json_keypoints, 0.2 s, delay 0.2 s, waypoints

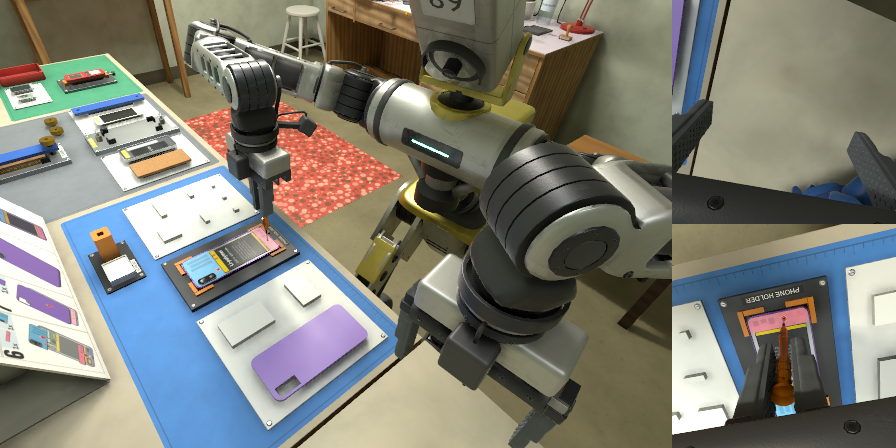R 353 -162 96, 0 0 -100, 11 99 0, 13. L 450 250 177, 0 0 -100, 0 100 0, 110. Base. Camera 661 275 523, -56 -49 -66, -68 73 4
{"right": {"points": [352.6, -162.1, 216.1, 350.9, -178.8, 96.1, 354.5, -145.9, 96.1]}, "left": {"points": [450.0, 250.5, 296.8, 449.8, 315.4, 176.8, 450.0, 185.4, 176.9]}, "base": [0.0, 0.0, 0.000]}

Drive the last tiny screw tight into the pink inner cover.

{"right": {"points": [351.2, -162.8, 214.1, 345.6, -171.3, 94.1, 356.7, -154.7, 94.1]}, "left": {"points": [450.9, 249.9, 296.2, 450.7, 314.8, 176.2, 450.9, 184.8, 176.2]}, "base": [-0.3, 0.0, 0.000]}
